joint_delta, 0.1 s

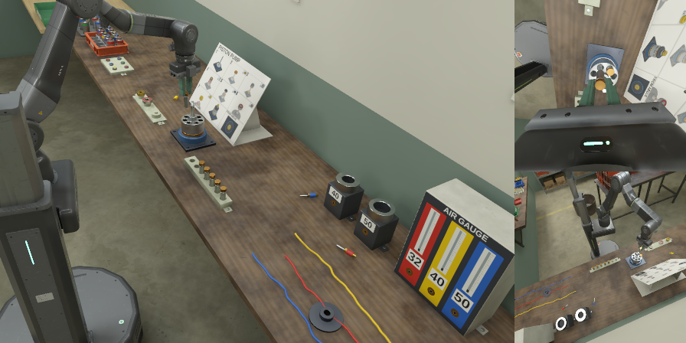R joints 62 44 62 0 74 -87, 278 -559 199, 0 0 -100, 42 -91 0, 19. Torso joints 493. Base. Camera -1176 -236 911, 74 -33 -58, -35 -93 8

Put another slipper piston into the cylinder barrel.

R500509510500482500481 B500500500
